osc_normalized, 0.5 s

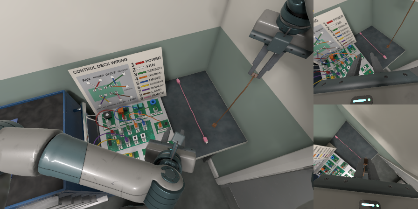R 648 -522 415, 7 -6 -100, -65 -76 0, 15. L 526 -271 259, 69 -20 -70, -28 -96 0, 37. Base. Camera 335 -225 805, 49 2 -87, -4 -100 -5

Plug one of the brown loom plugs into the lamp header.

[-0.062, 0.380, 0.159, 0.139, 0.097, -0.517, 1.00, 0.000, 0.000, 0.000, 0.000, 0.000, 0.000, 0.43, 0.000, 0.000, 0.000]
